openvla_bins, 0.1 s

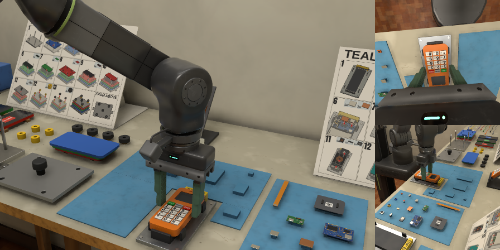R -16 142 709, -4 91 41, -90 -21 38, 60. Camera 454, 1 -92 -40

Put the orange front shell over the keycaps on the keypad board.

128 124 126 128 128 128 140
